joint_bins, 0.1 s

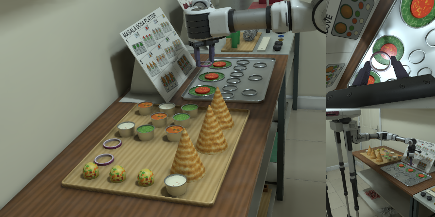R joints -6 86 92 87 94 88 -36, 690 -346 78, 0 0 -100, -71 -71 0, 52. Torso joints 646. Base. Camera 267 1252 631, 33 -85 -41, -94 -32 -10

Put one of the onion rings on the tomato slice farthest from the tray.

141 128 127 114 127 128 128 116 128 128 128 128
